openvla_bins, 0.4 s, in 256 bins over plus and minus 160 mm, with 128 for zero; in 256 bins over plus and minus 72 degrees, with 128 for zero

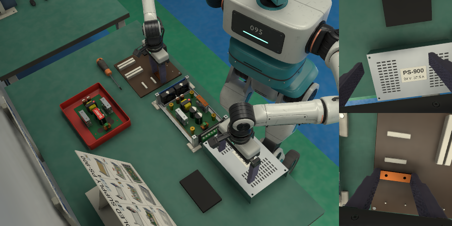R -45 -161 1649, 8 58 81, -55 -66 52, 59. L 209 157 1219, 8 57 81, -57 -64 51, 128. Base. Camera 1267, -8 -58 -81

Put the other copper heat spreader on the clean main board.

131 116 84 128 128 128 97 128 128 128 128 128 128 254 128 128 128
